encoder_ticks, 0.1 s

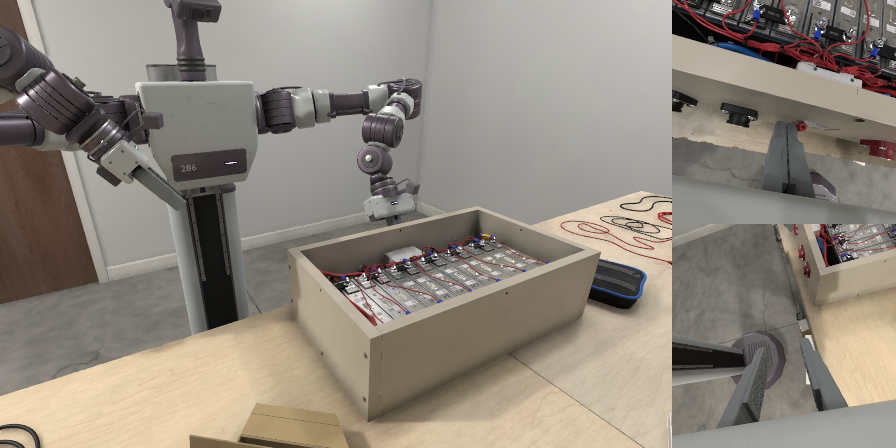R joints 92 56 -60 133 -72 27 -89, 387 -111 233, 1 62 -79, 100 -1 0, 40. L joints 107 70 -121 130 -54 -33 -40, 494 333 65, 57 -2 -82, -3 -100 0, 0. Torso joints 652. Camera 1075 -174 443, -81 46 -38, 49 87 -1
3091,2689,1360,3564,1234,2350,1034,40,3270,2839,676,3530,1438,1675,1590,0,652

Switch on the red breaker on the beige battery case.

3091,2691,1361,3564,1235,2351,1032,40,3269,2821,678,3541,1431,1665,1619,0,652
